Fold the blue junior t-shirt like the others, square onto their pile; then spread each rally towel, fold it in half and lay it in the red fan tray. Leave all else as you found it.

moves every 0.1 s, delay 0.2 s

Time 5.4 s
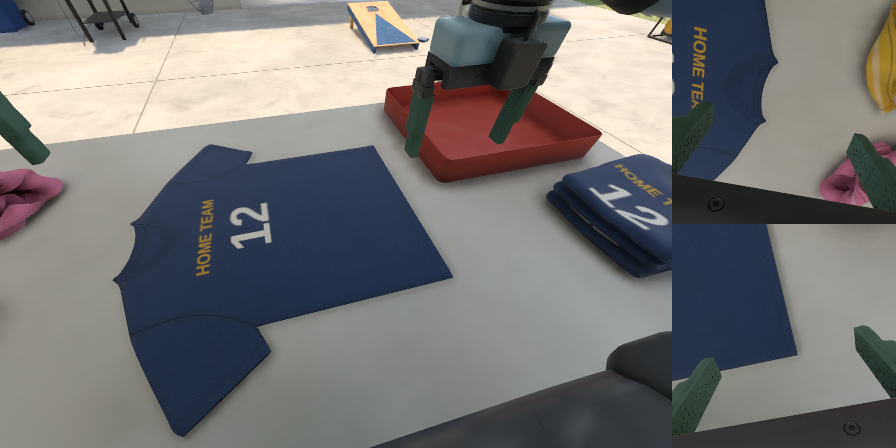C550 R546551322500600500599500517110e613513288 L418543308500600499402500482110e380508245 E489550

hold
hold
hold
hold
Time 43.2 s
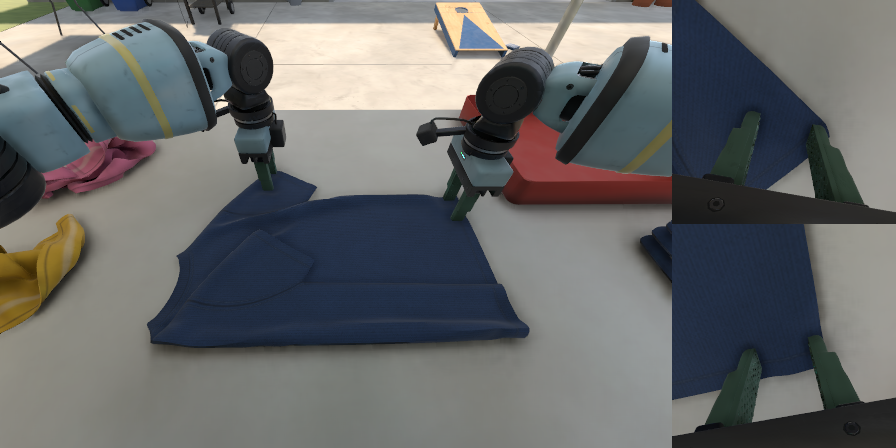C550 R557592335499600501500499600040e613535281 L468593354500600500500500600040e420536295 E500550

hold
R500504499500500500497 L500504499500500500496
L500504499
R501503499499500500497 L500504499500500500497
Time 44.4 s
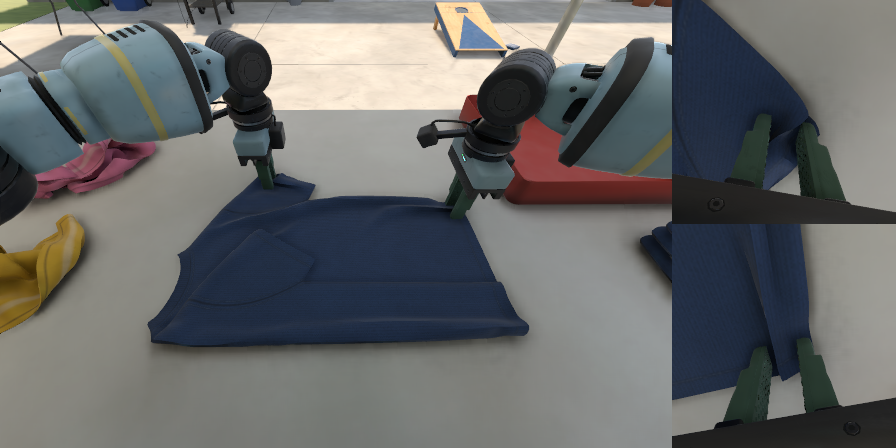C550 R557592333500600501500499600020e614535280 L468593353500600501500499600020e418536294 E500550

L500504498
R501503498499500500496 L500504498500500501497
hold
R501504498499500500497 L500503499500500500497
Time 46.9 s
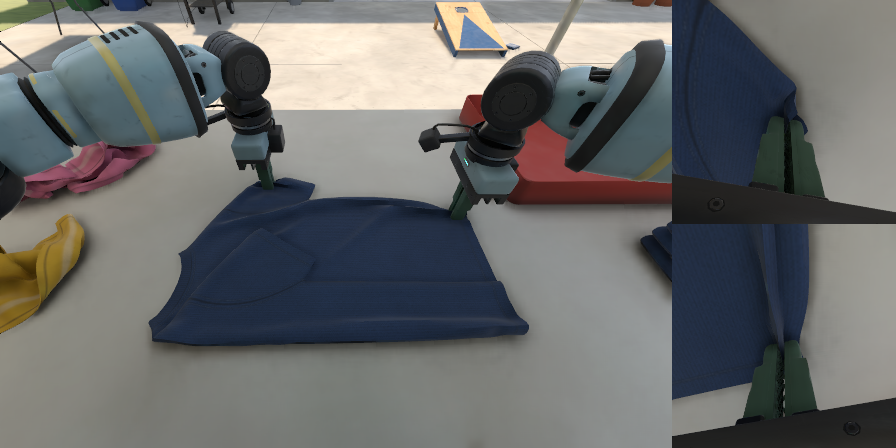C550 R557592330500600501500499600003e615535279 L469592350500600501500499600003e416535293 E500550

R501494498503500500500 L500489493503499500500
R501494498503500500500 L499487491503499500500
R500494497504500500500 L500485489503500501500
R500493496505500500500 L500483488504500501500
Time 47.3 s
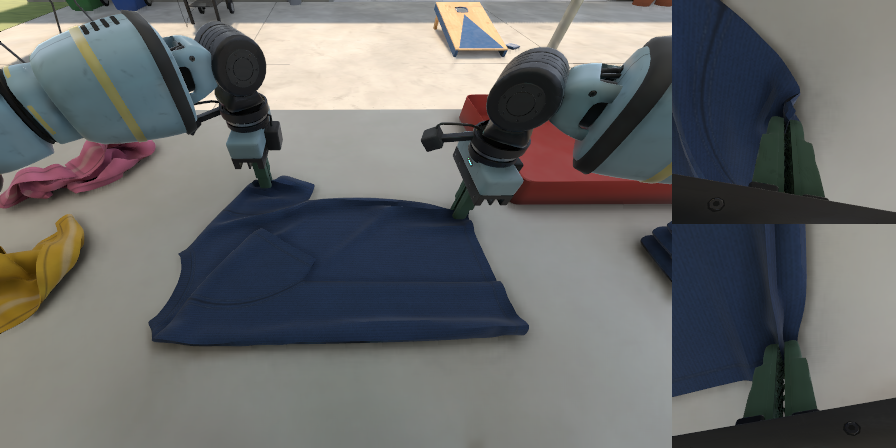C550 R557590330500600505500495600003e616534278 L468589347500600504500496600003e413534292 E500550

R500493496505500500500 L500483487505500500500
R500494496506500500500 L500483486506500500500
R500495496506500500500 L500482485506500500500
R501496495506500500500 L500483485506500500500e489487493
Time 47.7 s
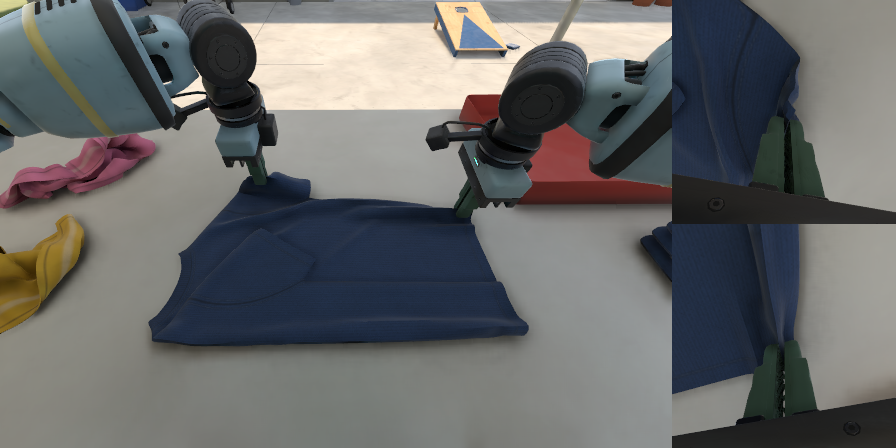C550 R557587328500599512500488599003e619533276 L468581342500599511500489599003e408530290 E500550

R500496495506500500500 L500485484506500500500
R500497495506500500500 L500488483505500500500
R500498496506500500500 L500490482505500500500
R500499496506500500500 L500492481505500500500
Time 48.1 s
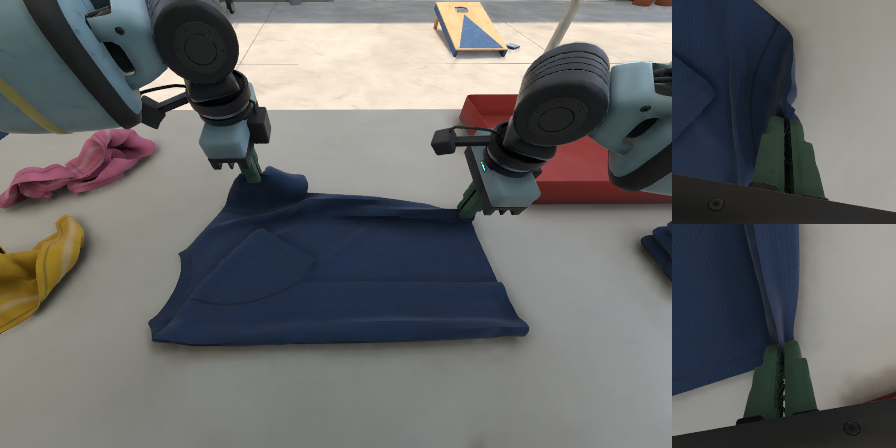C550 R557585326500598521500479598003e622532273 L468574335500598521500479598003e402525287 E500550

R500499496506500500500 L500494480504500500500
R500499495506500500500 L500495478504500500500
R500499495506500500500 L501495478504500500500
R500499496506500500500 L500496478504500500500e492493493
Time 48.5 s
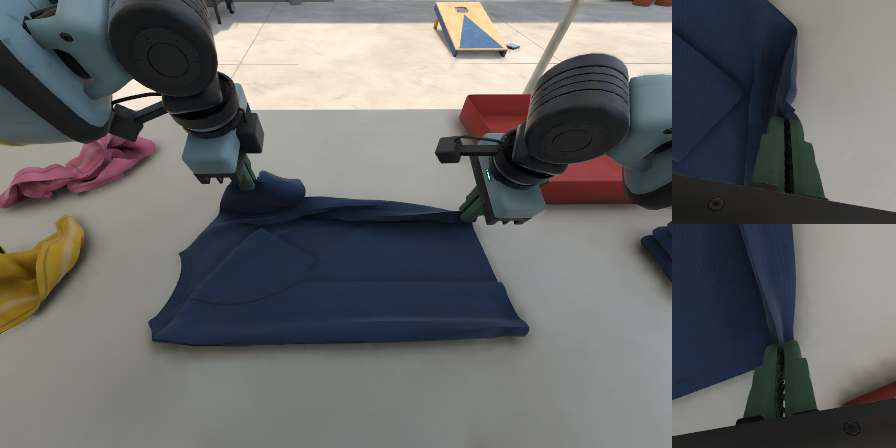C550 R557585324500596530500470596003e624532271 L468571327500596528500472596003e398523284 E500550

R501500496505500500500e504497495 L500499478503500500500
R500500496505500500500 L500502478
R500500496505500500500 L500505479
R500501496505500500500 L500508479
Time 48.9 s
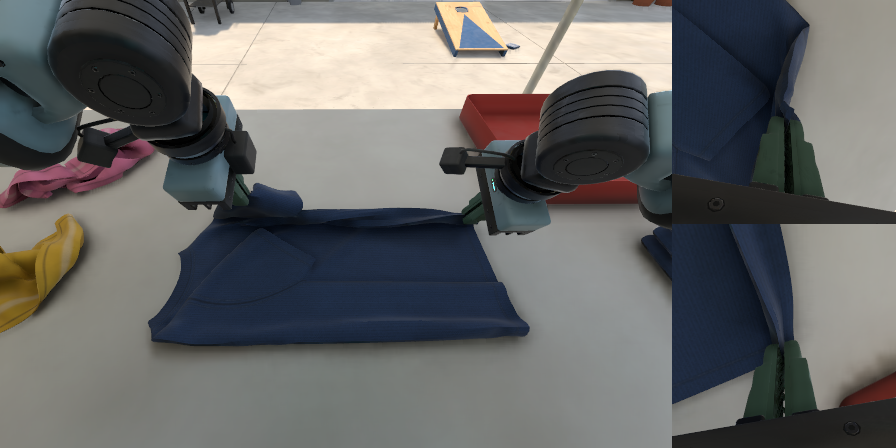C550 R557584322500593537500463593003e626532268 L469569317500594533500467594003e394521281 E500550

R500502496505500500500 L500511479499500501500
R500502497505500500500 L500513480
R500503497505500500500 L500514481499500500500
R500503496505499500500 L500514481498500500500
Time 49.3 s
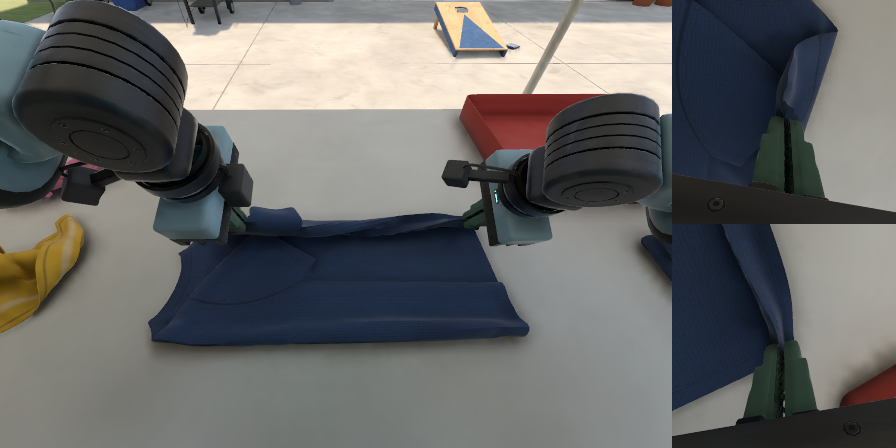C550 R557585320500590544500456590003e628533266 L469573308499595533500467595003e393522280 E500550

R500503496504500500500 L500514481498500500500
R501502497504500500500 L500514483498500500500
R500503498504500500500 L500514485497500500500
R500503498503500500500 L500512487
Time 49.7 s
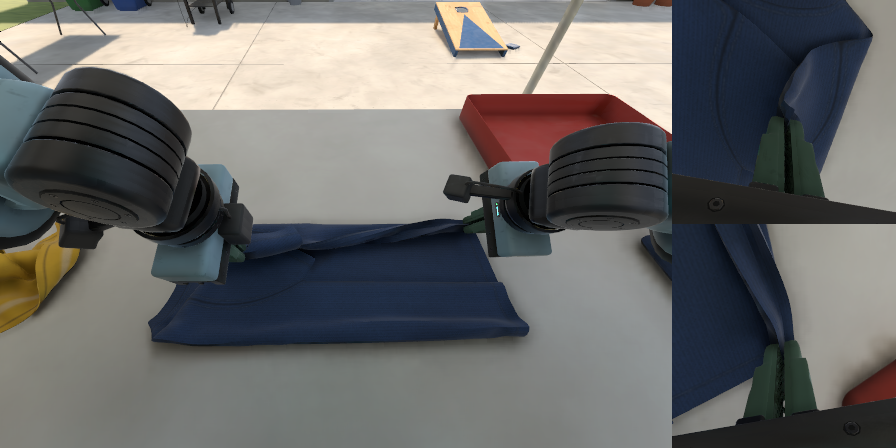C550 R557586319500587550500450587003e629534265 L469578301499595531500469595003e392524280 E500550

R500502498503500500500 L500511489498500500500e500501501
R500502498 L500509492
R500502498502500500500 L500507494
L500505496499500500500
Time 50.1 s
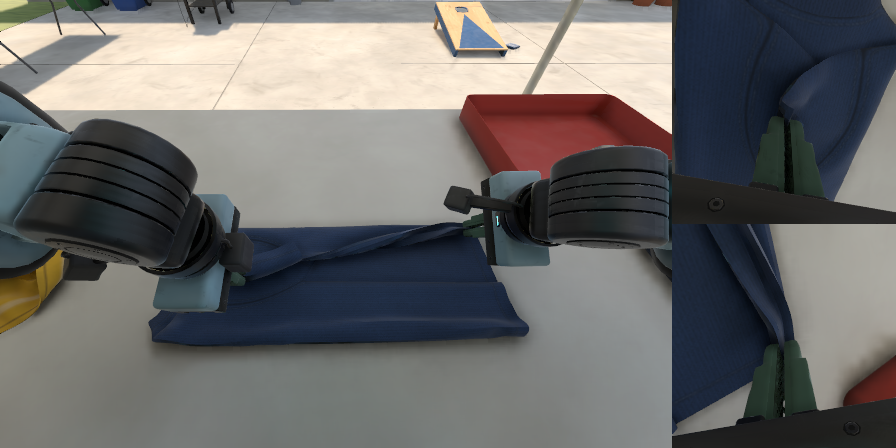C550 R557587318500584554500446584003e630535264 L469584294499596527500473596003e392527281 E500550

L500503497
L500502498
hold
R500501500
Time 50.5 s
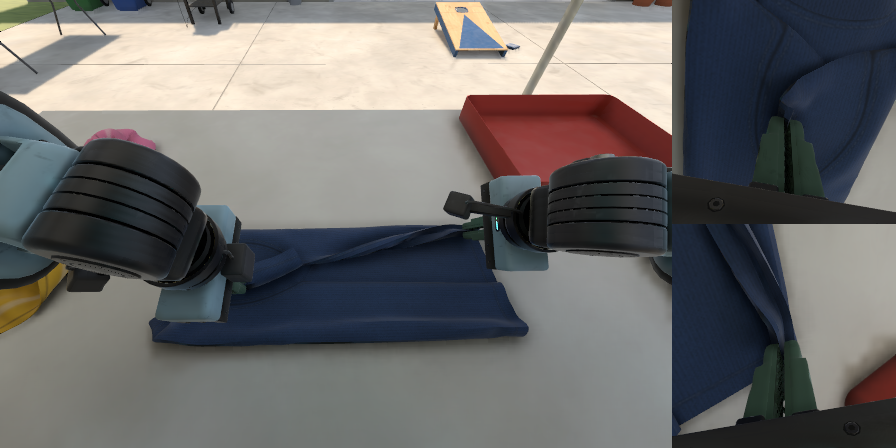C550 R557588318500583555499445583003e630536264 L469586293500596527500473596003e392527281 E500550

hold
hold
hold
hold
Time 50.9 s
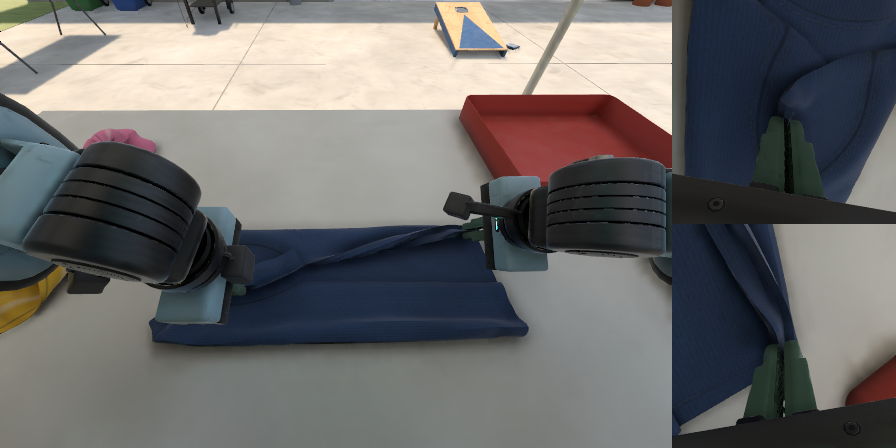C550 R557588318500583555499445583003e630536264 L469587293500596527500473596003e392528281 E500550

R500499499499500500510 L500500500499500500510
R500499499498500500504 L500500499498500500505
R500500499497500500500 L500500498498500500506
R500501498495500500505 L500500498498500500500
R500500497494500500516 L500500498497500500515
